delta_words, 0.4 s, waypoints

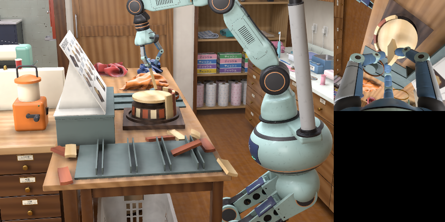R -66 377 1879, 22 97 4, -97 22 -7, 30, tips 0 -19 143, 24 10 145, -23 8 145. Base. Camera 633, 0 30 95, 100 0 0

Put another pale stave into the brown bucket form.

R left 4 up 4 away 73 tipaway 1 cw 32 tipleft 3 close 15t500501500i488498496m511498496 B500500500
